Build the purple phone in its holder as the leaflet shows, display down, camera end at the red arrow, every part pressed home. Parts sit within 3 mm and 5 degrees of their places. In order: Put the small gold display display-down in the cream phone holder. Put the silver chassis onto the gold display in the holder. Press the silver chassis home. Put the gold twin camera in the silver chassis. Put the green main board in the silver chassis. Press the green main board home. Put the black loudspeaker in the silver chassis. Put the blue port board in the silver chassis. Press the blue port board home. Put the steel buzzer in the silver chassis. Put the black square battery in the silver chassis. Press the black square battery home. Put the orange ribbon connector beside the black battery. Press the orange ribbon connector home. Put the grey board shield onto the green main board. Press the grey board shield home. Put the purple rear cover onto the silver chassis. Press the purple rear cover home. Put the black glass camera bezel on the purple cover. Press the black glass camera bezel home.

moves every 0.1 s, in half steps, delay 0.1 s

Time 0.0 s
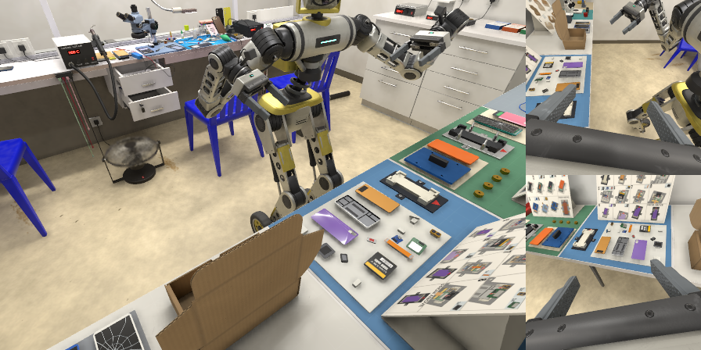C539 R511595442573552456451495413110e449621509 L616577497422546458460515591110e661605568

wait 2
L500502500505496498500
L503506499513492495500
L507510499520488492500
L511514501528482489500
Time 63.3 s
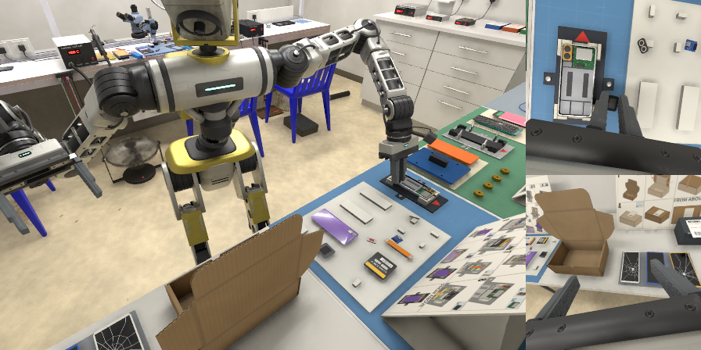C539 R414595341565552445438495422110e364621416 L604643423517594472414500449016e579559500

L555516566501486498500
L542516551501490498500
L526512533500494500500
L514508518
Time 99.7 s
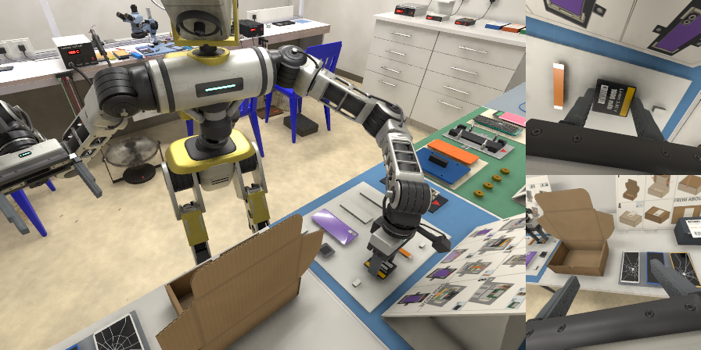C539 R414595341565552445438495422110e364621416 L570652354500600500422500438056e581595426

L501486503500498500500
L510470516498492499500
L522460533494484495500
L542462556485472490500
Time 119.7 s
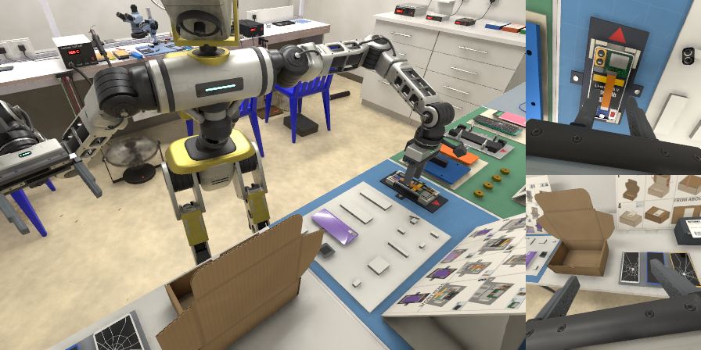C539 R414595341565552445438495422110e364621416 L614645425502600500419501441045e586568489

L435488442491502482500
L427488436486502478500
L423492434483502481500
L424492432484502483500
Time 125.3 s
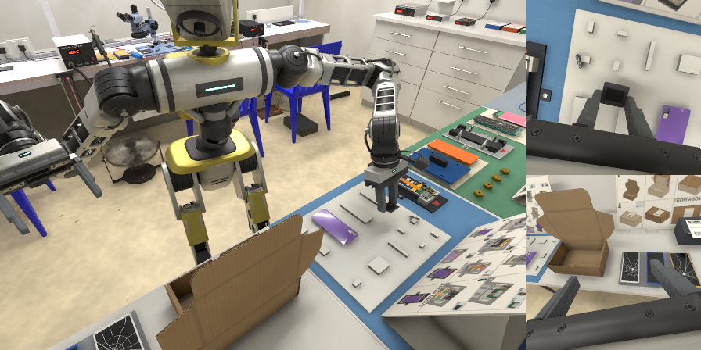C539 R414595341565552445438495422110e364621416 L587642394522595479419506442037e590579476

L590508563520496514500
L588510562520498518500
L586514561516498521500
L577516557513498519500
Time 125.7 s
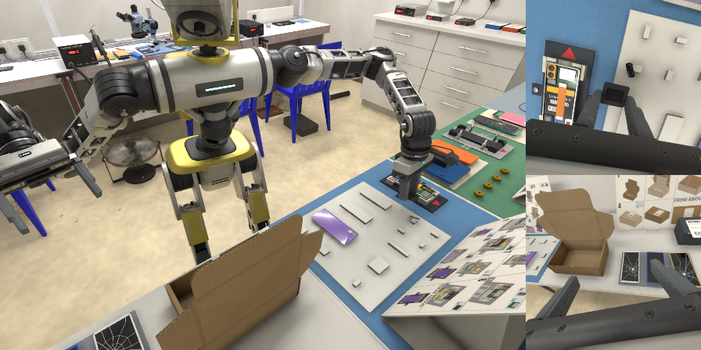C539 R414595341565552445438495422110e364621416 L606643408513599493419506441037e589574482

L564518546510498516500
L545516531506500510500
L527512517
L512506508500500500500
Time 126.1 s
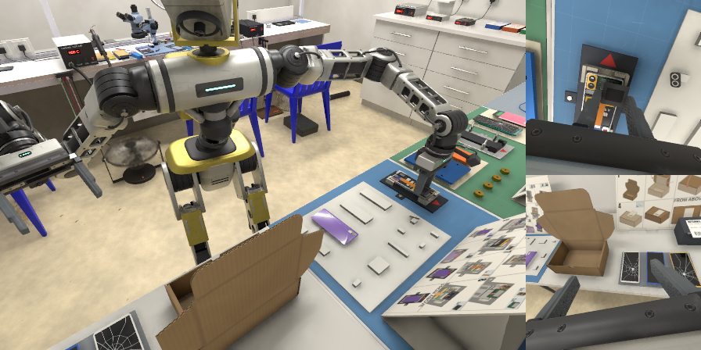C539 R414595341565552445438495422110e364621416 L620647418501600500420501440037e589575481

hold
hold
hold
L500502500
L500506500
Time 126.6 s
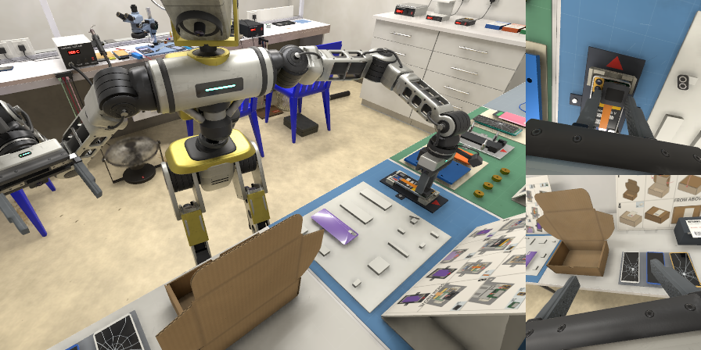C539 R414595341565552445438495422110e364621416 L622648419500600500420500440037e589575481

L500508500
L500508500
L500506500499500502500
L500506500
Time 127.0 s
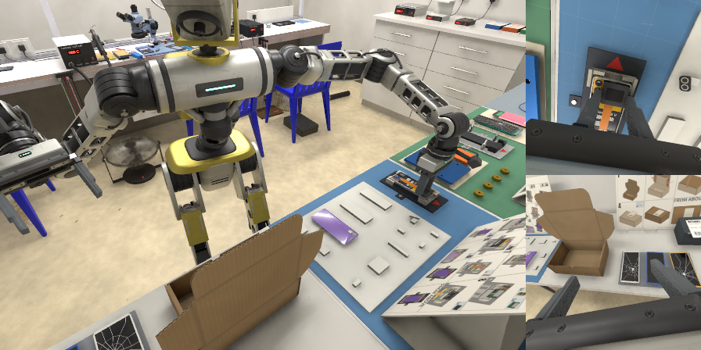C539 R414595341565552445438495422110e364621416 L622649419501600500420501440037e589576480

hold
L500502500
hold
L500500500
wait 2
L500500500500500500505
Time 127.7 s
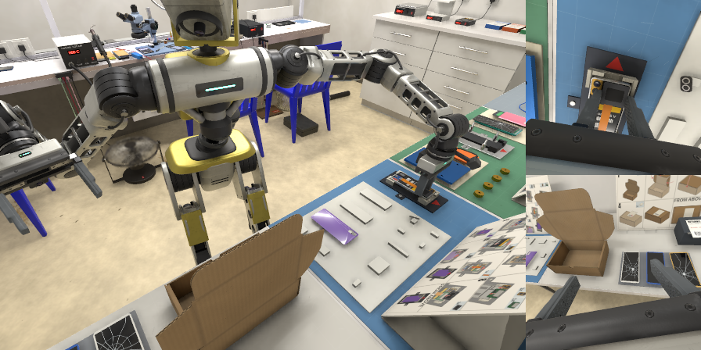C539 R414595341565552445438495422110e364621416 L622650419500600500420500440037e589576480

hold
hold
hold
L500498500
L500494500
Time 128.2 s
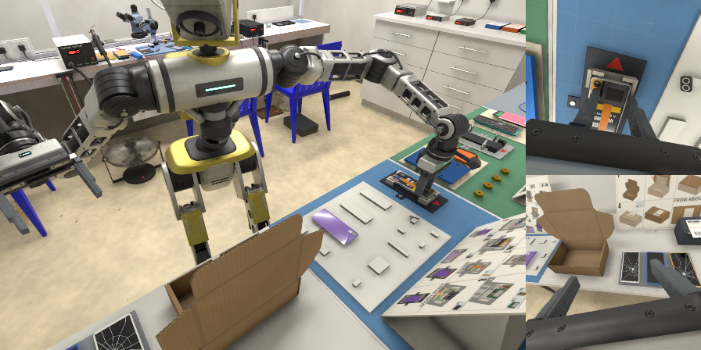C539 R414595341565552445438495422110e364621416 L622650419500600500420500440042e589576480

L500492500
hold
hold
hold
L500500500500500500460
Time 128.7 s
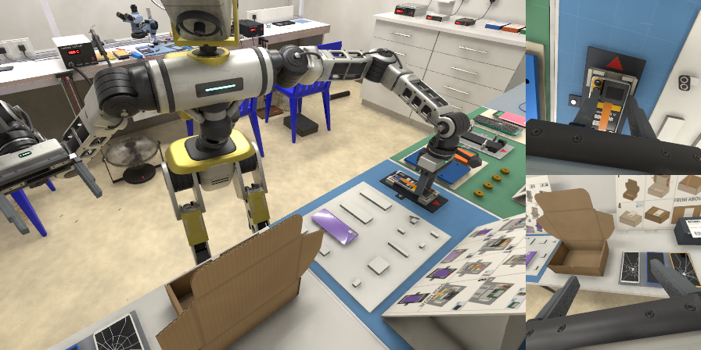C539 R414595341565552445438495422110e364621416 L622649419500600500420500440042e589575481

L500500500500500500460
L500500500500500500473
hold
L502500496
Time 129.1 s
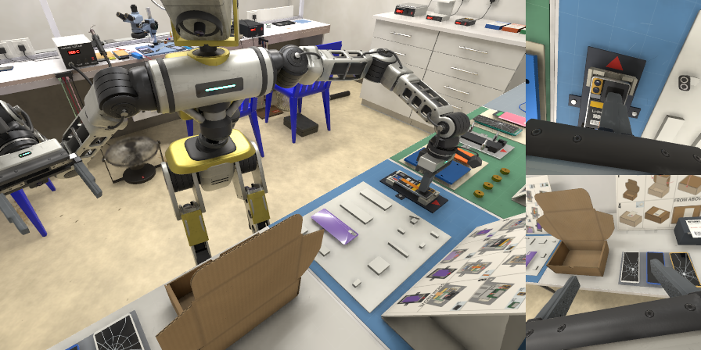C539 R414595341565552445438495422110e364621416 L622649419500600500420500440000e589575481

L506500492
L507502490
L505506494503500499500
L501510498
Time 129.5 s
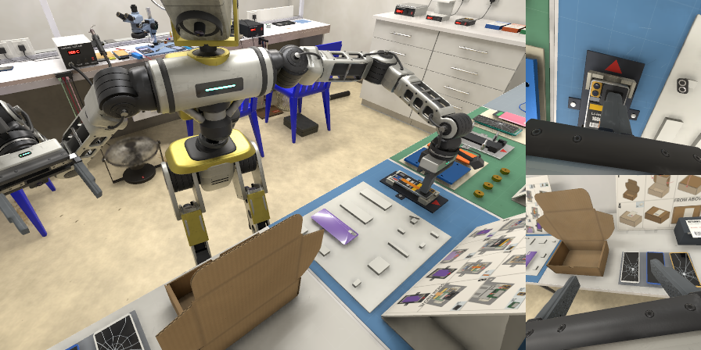C539 R414595341565552445438495422110e364621416 L623649417500600500420500440000e589577479

L500516500500500500500
L500520500
L499528502
L499532502
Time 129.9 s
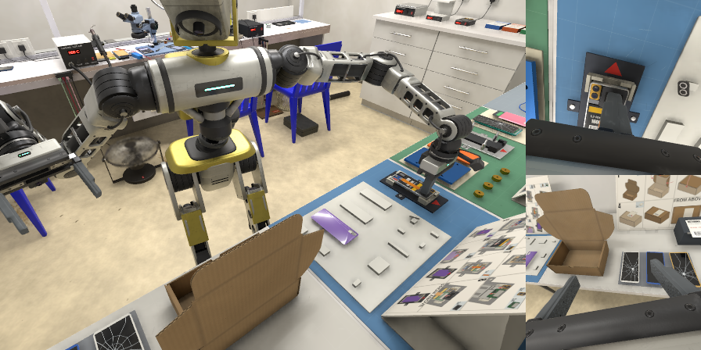C539 R414595341566552445438495422110e364621416 L623650417500600500420500440000e590577478

hold
L499526502
L499518502
L499512502
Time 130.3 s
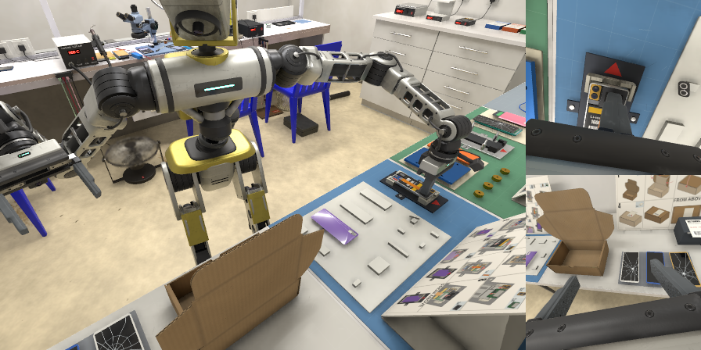C539 R414595341566552445438495422110e364621416 L623650417500600500420500440000e590578478

L499506502
L499504502
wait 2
L499494502
L499486502
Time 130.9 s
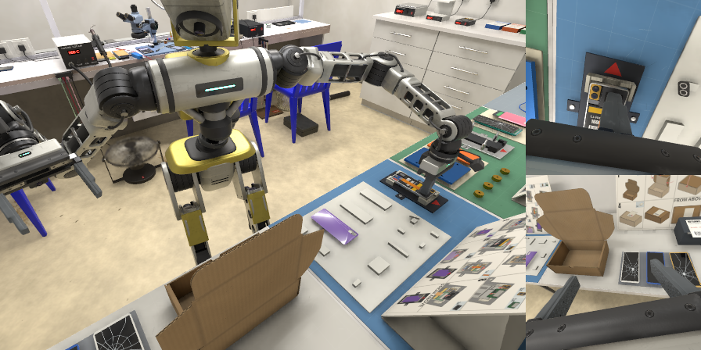C539 R414595341565552445438495422110e364621416 L623650417500600500420500440000e590577478

L500478500
L500478500
L500486500
hold
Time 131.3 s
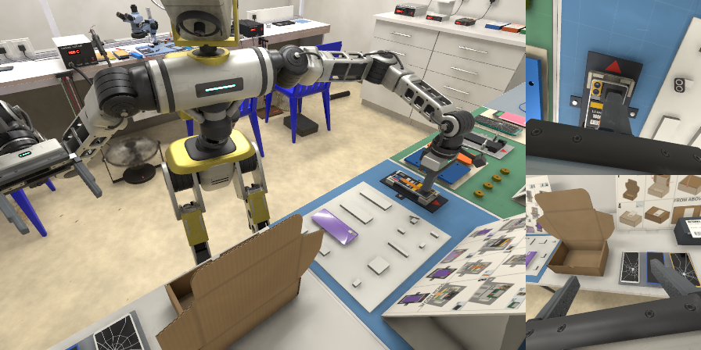C539 R414595341565552445438495422110e364621416 L623646417500600500420500440000e589576479

hold
hold
L491496496499500497540
L478492490495500496540
L457490479493500488540
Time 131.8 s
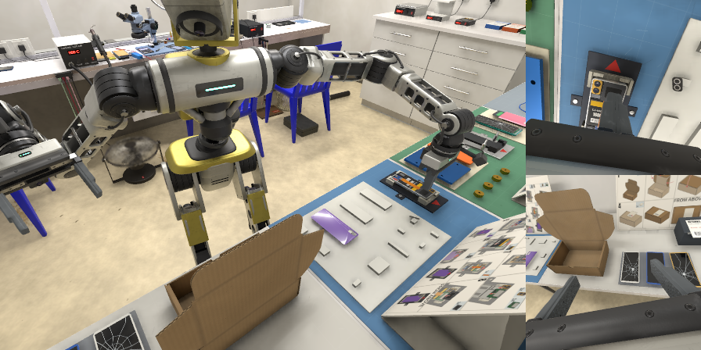C539 R415595341565552445438495422110e364621416 L622645417501600500420501440012e589576480

L439488471487500481526
L420486464482500478500
L407488458477500478500
L402492455479500483500
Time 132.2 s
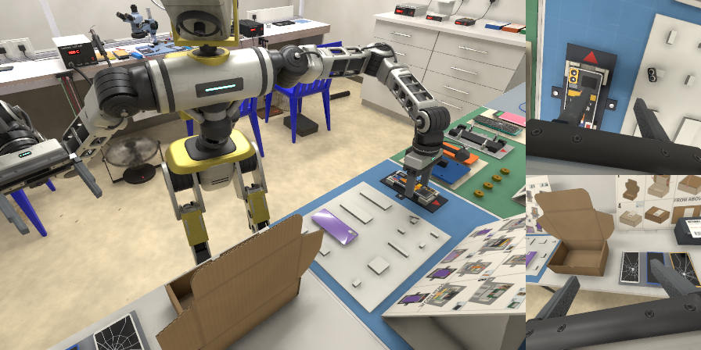C539 R414595341565552445438495422110e364621416 L610643411513599491420505440066e588572485

L399494456483500490500
L396498457489500499500
L396500459493500505500e513532460
L396502459497500507500e513540444
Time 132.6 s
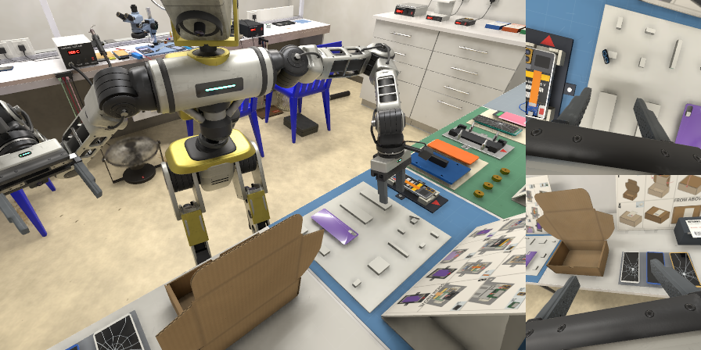C539 R414595341565552445438495422110e364621416 L588641402522595479421505439066e588574483

L397504460499500506500
L397510460
L401512461
L410516466498500499500
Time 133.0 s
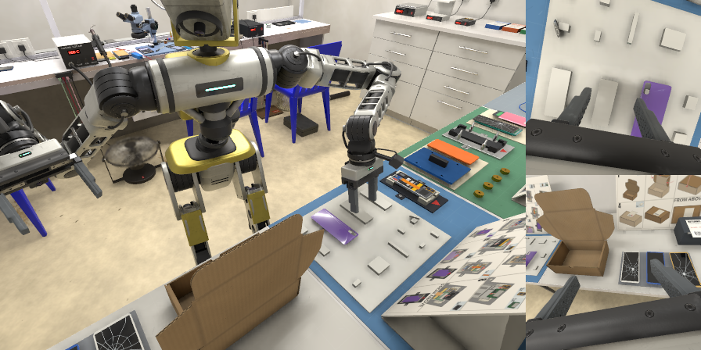C539 R414595341565552445438495422110e364621416 L566642393518596478421501439066e591584469

L424518470496500498500
L448516479496500498500
L469512490
L487508496498500499500
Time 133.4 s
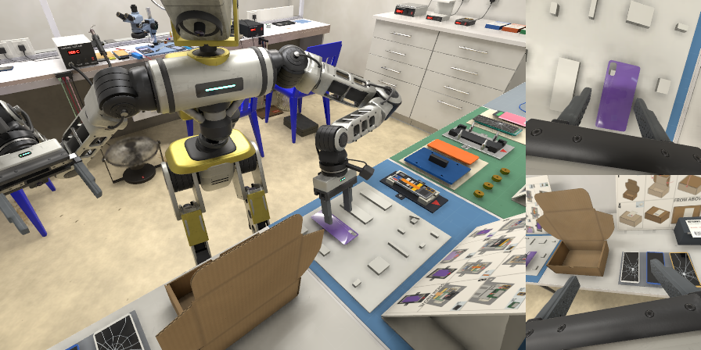C539 R414595341565552445438495422110e364621416 L550646387519595476421500439066e588595454

L496504498
hold
hold
L500508500
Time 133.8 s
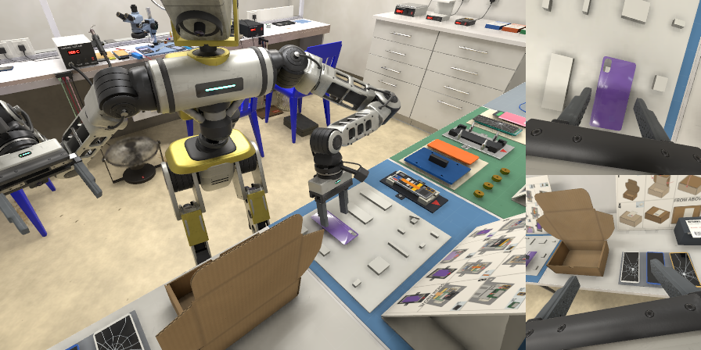C539 R414595341565552445438495422110e364621416 L548647386519595475421500439066e588597452

L500516500
L500524500
L500526500
L500522500
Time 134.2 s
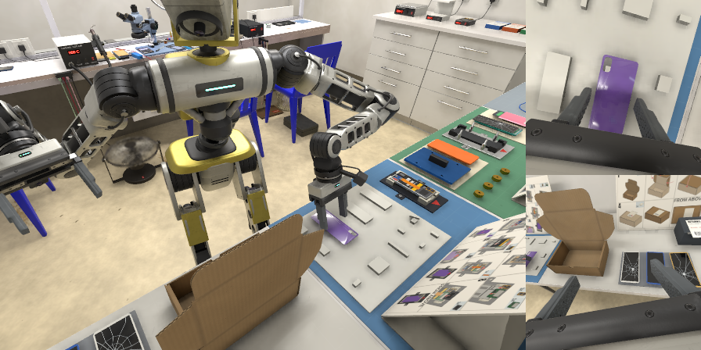C539 R414595341565552445438495422110e364621416 L548650386519595475421500439066e587598453

L500512500
L500506500
hold
hold
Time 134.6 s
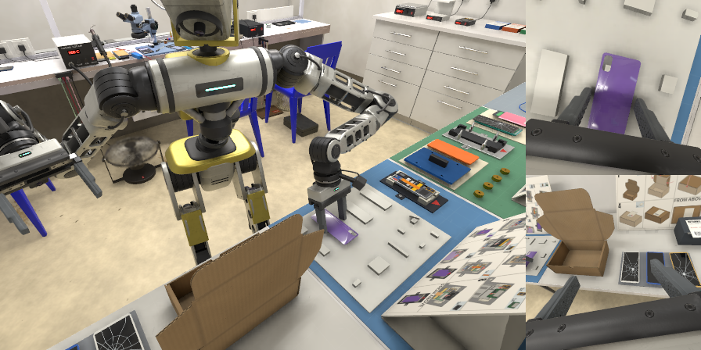C539 R414595341565552445438495422110e364621416 L548653386519595475421500439066e587599453

hold
L500500500499500502487
hold
hold
hold
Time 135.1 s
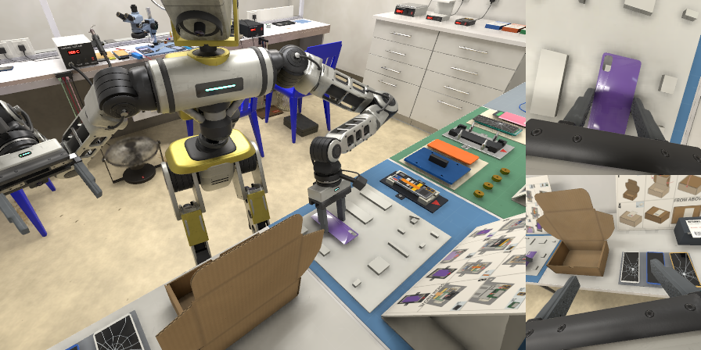C539 R414595341565552445438495422110e364621416 L548653386519595475421499439057e587599454

L500496500
L500492500
L507480503
L519464511e513466515
L542456524e518450542
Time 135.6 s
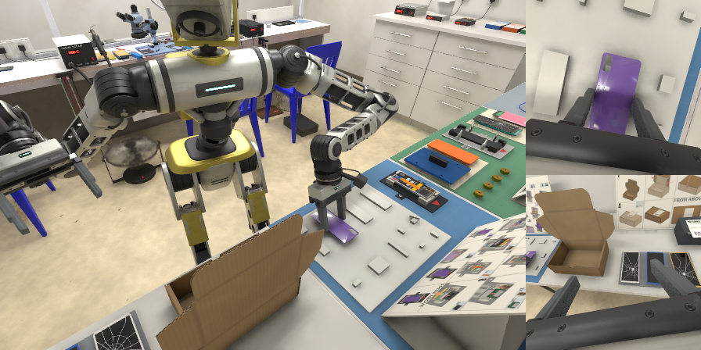C539 R414595341565552445438495422110e364621416 L549652386519595475421499439057e587598454

L566464538e516440577
L583474549e508430595
L588482553
L589488554
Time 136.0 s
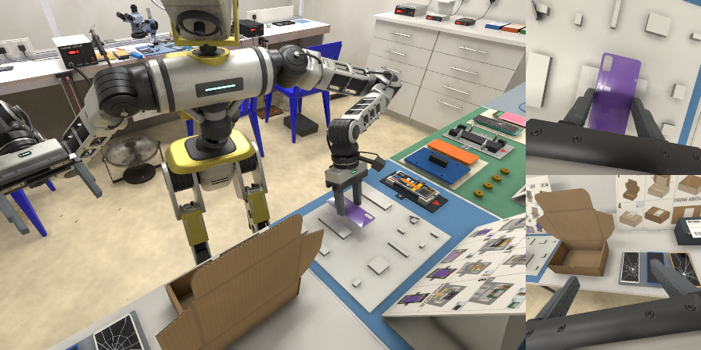C539 R414595341565552445438495422110e364621416 L562643394519595475421499439057e591585468

L590494552501500498500
L590498552
L589500554500502500500
L589502554
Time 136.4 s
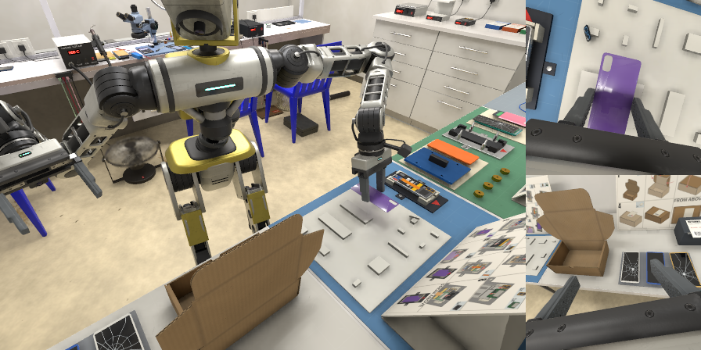C539 R414595341565552445438495422110e364621416 L581642405519595475421500439057e587570486

L589504554
L590508552501500498500
L589510554
L585514550e489488514
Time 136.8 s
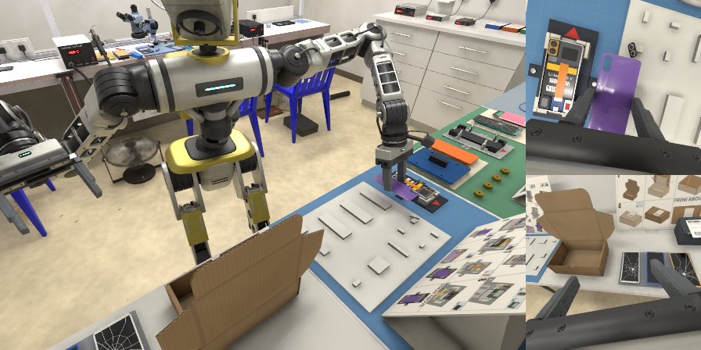C539 R414595341565552445438495422110e364621416 L600642417519595475420500440057e582560496

L574516544e493498510
L555518533
L536514522
L519510511
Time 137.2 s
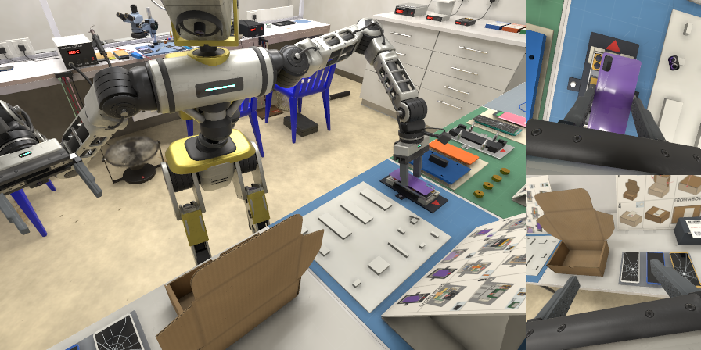C539 R414595341565552445438495422110e364621416 L614645425519595475420500440057e580558498

hold
L500502500
hold
hold
L500502500
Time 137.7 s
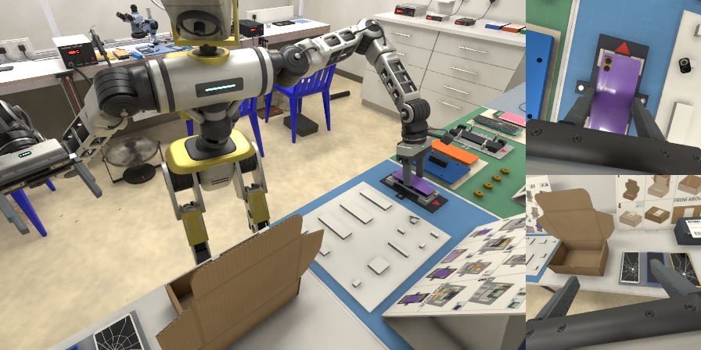C539 R414595341565552445438495422110e364621416 L618647427519595475420500440057e581559497

L501506498
L501508498
L500508500
L500506500
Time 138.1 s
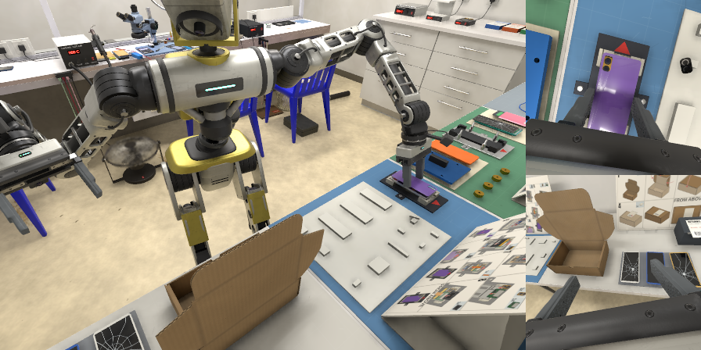C539 R414595341565552445438495422110e364621416 L618648427519595475420500440057e581559497

L500506500
hold
hold
hold
L499502502499500502510
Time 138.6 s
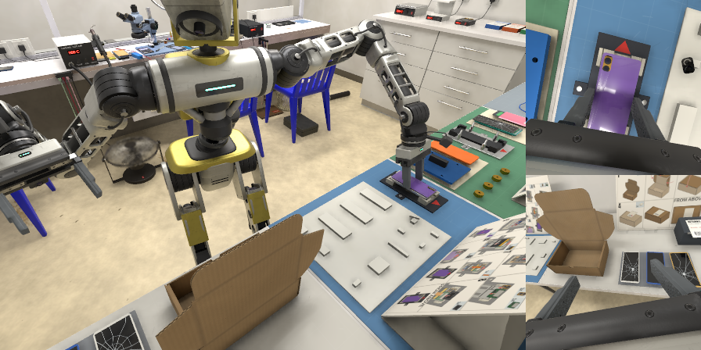C539 R414595341565552445438495422110e364621416 L618649427519595475420500440057e581560497

L499502502499500502506
hold
hold
L501496498
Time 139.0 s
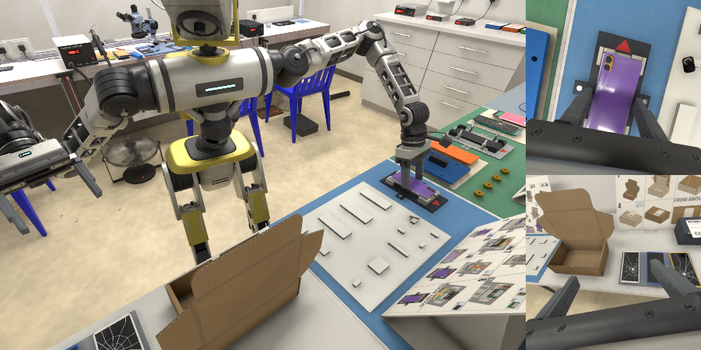C539 R414595341565552445438495422110e364621416 L618649427518595475420500440063e581559497

L501490498
L500488500
hold
hold
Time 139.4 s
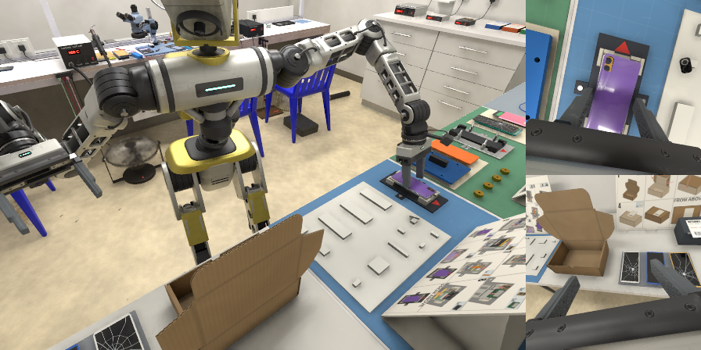C539 R414595341565552445438495422110e364621416 L618648427518595475420500440063e581559497

hold
L501500498500502500460
L500500500500500500460
L500500500500500500460
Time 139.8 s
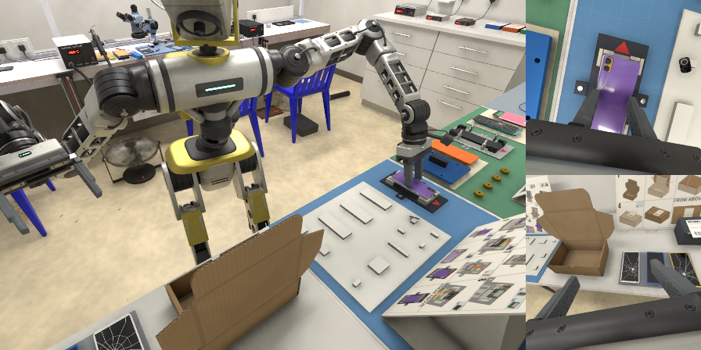C539 R414595341565552445438495422110e364621416 L618648427518595475419500441027e581559497

L500500500500500500477
hold
hold
L501500498
L505500494
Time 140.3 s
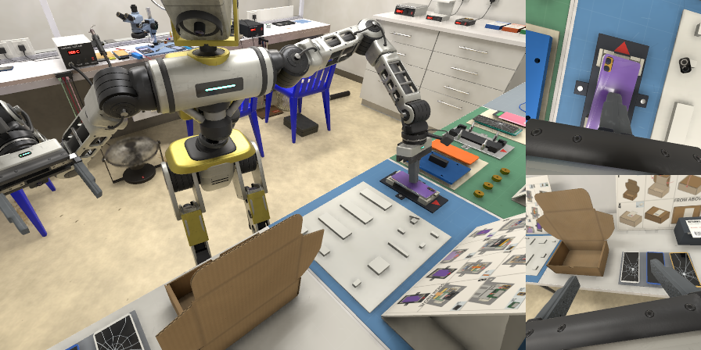C539 R414595341565552445438495422110e364621416 L618648427518595475420500440000e581559497

L507500490
L508500488
L506502492
L504506497
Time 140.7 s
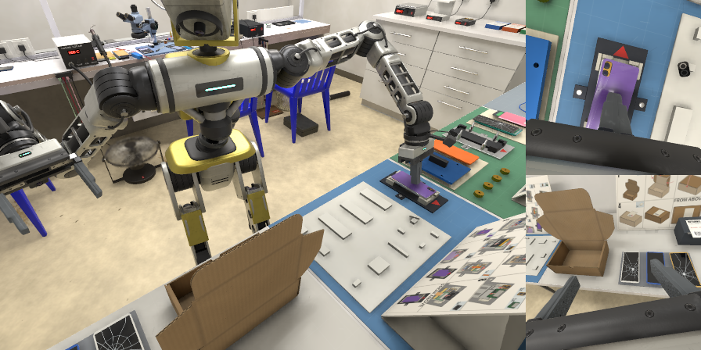C539 R414595341565552445438495422110e364621416 L619648425518595475420500440000e582560496

L500510500
L500514500
L500520500
L500528500
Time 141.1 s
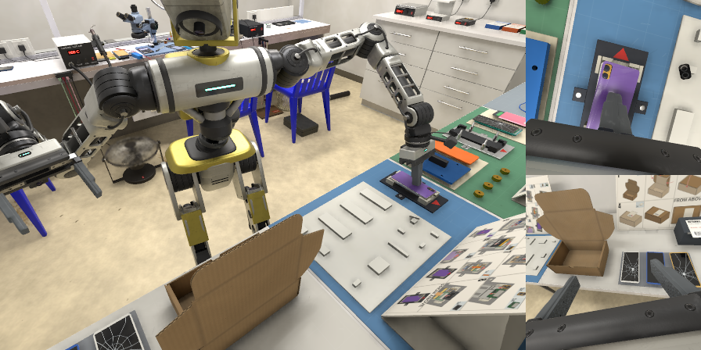C539 R414595341565552445438495422110e364621416 L620649425519595474420500440000e582561495

L499532502
hold
L499526502
L500518500
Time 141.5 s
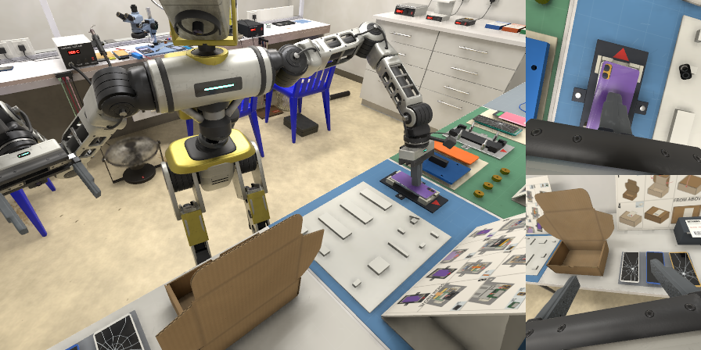C539 R414595341566552445438495422110e364621417 L620649425519595474420500440000e582561495

L500512500
L500506500
L500504500
hold
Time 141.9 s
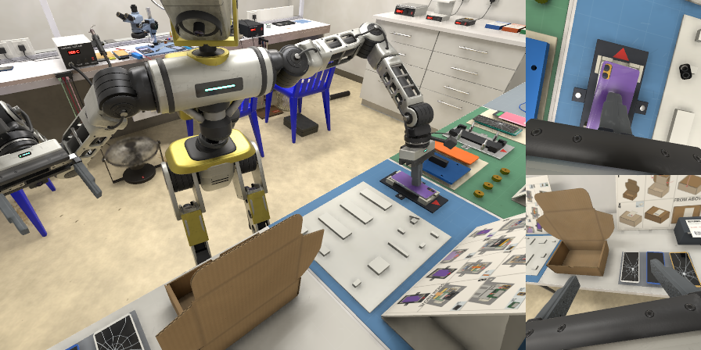C539 R414595341565552445438495422110e364621416 L620649425519595474420500440000e582561495

hold
L500494500
L500486500
L500478500
L500480500
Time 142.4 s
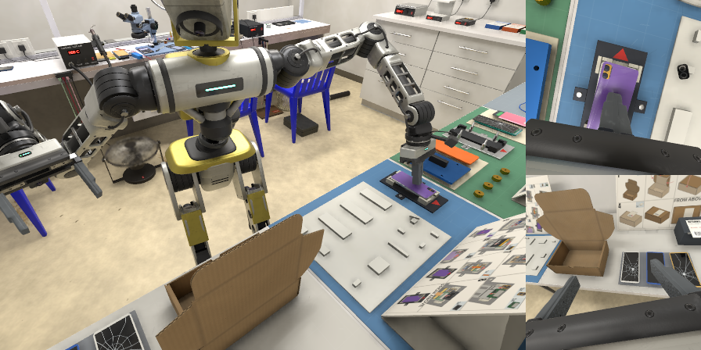C539 R414595341565552445438495422110e364621416 L620647425518595475420500440000e582560496

L500488500
hold
hold
hold
L500500500501500498540
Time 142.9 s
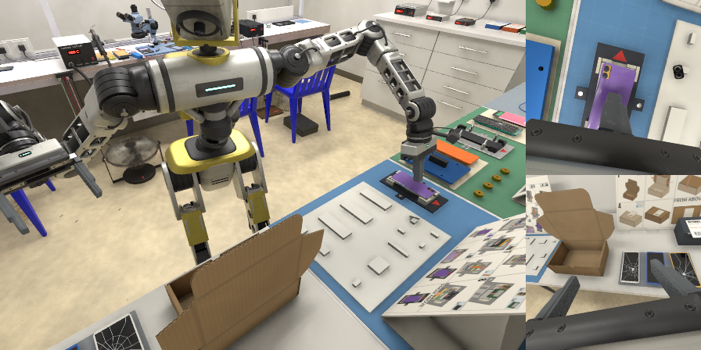C539 R414595341565552445438495422110e364621416 L619645425518595475420500440000e581559497

L500500500501500498540
L500500500500500500540
L500500500500500500528
hold
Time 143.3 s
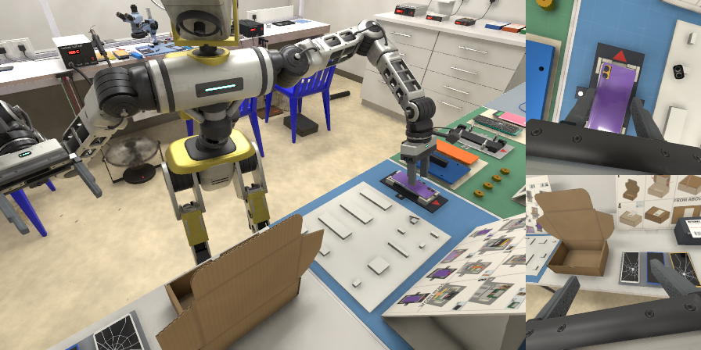C539 R414595341565552445438495422110e364621416 L619645425519595475420500440068e581559497

hold
L499504502
L497512505
L494520508
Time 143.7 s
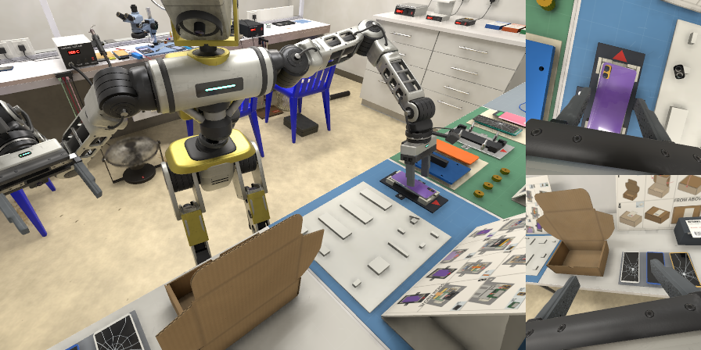C539 R414595341565552445438495422110e364621416 L619645425519595475420500440068e581559497

L494526508
L496524505
L499518502
L499510502
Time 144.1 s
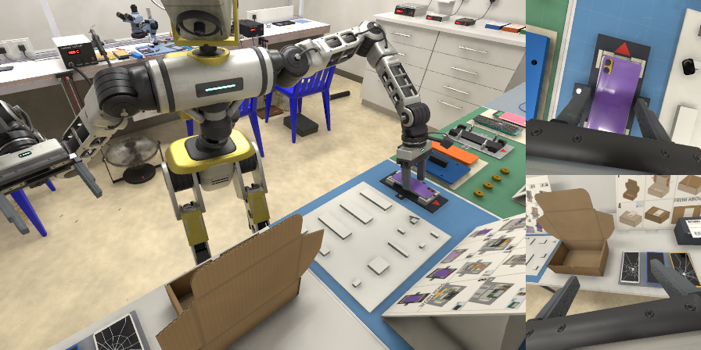C539 R414595341565552445438495422110e364621416 L618650427519595475420500441068e582560496

hold
hold
hold
L501500498500500500497
hold
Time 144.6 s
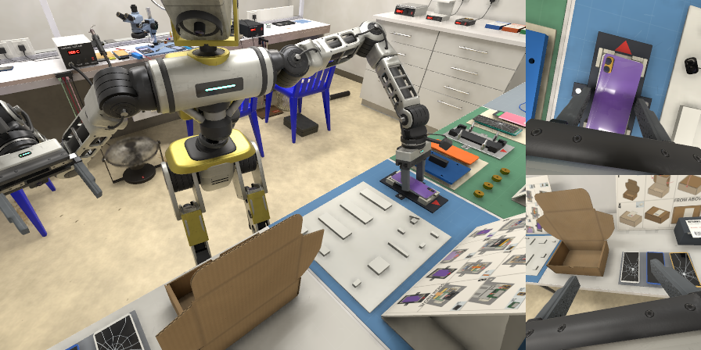C539 R414595341565552445438495422110e364621416 L618651427519595475420500440068e582560496

L500500500500500500497
hold
L500500500500500500497
hold
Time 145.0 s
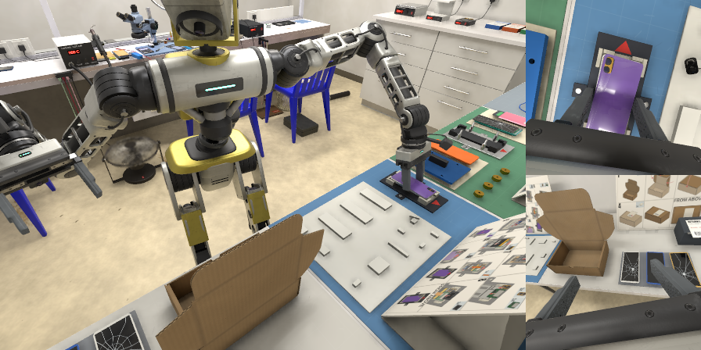C539 R414595341565552445438495422110e364621416 L618651427519595475420500440059e582560496

L500500500500500500497
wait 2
L500500500500500500496
L500500500500500500509
L500500500500498500500
L500500500500496500500
L502500501500494500500
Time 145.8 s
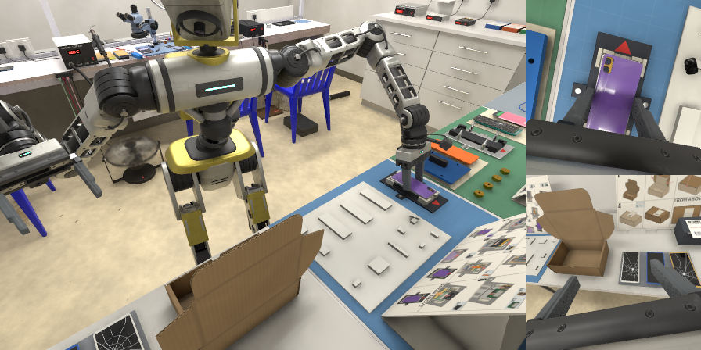C539 R414595341565552445438495422110e364621416 L618651427519595475420500440058e582560496

L502500501500494500500
L502500501500494500500
hold
L502500501500496500500
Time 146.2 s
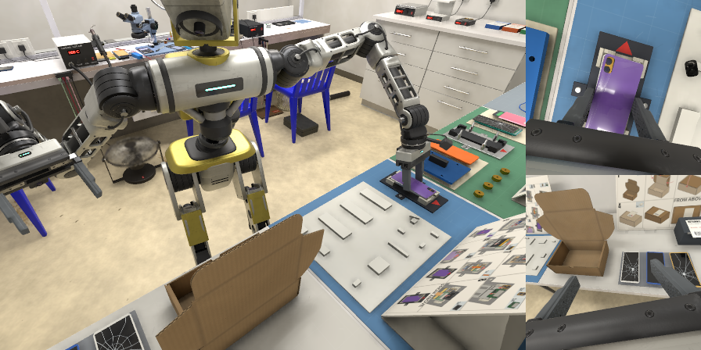C539 R414595341565552445438495422110e364621416 L618651427520595475422500438059e582560496

hold
hold
L502500501500498500511
hold
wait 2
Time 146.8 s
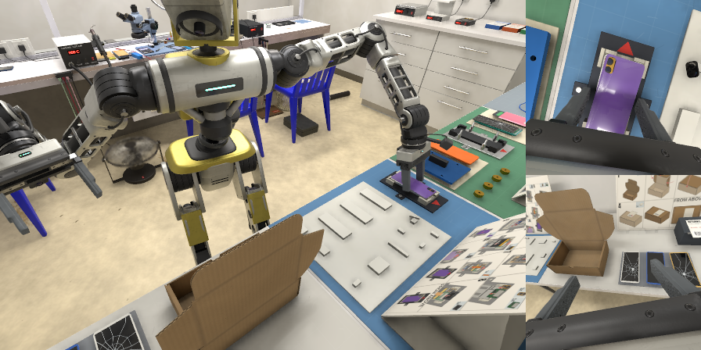C539 R414595341565552445438495422110e364621416 L619651427520595476422500437070e582560496

hold
L503500493
L509500486500502500500
L515500478500504500500
L519500474500506500500
